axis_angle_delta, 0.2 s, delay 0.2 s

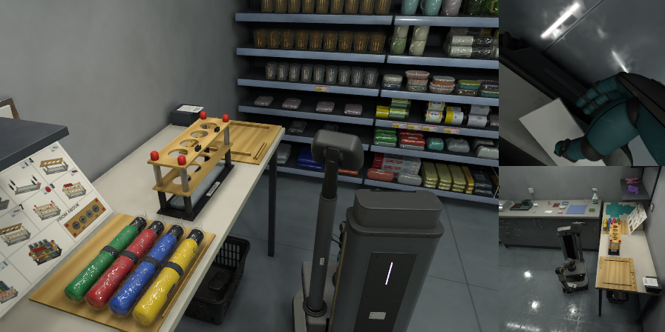R 278 -14 250, -92 17 -35, 35 -5 -94, 48, tips 13 9 105, 18 70 106, 3 70 105. Base. Camera -883 332 1524, 86 6 -51, 6 -100 -2

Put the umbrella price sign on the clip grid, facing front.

position: -1.1 -2.7 0.0; rotation: 0.06 0.40 -0.92 12.1; gripper: 5.0; thumb: 0.0 -0.1 0.0; index: 0.0 0.1 0.0; middle: 0.0 0.1 0.0
base: 0.0 0.0 0.0
